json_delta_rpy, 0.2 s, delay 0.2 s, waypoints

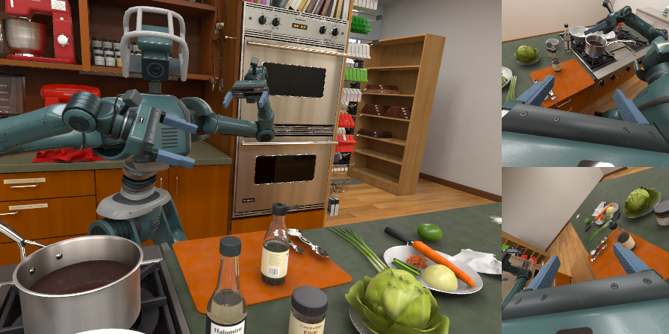R 375 -344 1213, 75 59 -29, 40 -76 -52, 100. L 334 45 1289, 11 -87 -48, -99 -7 -9, 110. Camera 730 -931 1337, -33 91 -24, 93 36 6

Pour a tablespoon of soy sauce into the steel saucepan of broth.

{"right": {"position": {"x": 44.1, "y": -15.4, "z": -74.5}, "rotation": {"roll": 2.5, "pitch": -13.0, "yaw": -11.2}}, "left": {"position": {"x": -0.2, "y": 0.0, "z": 0.0}}}
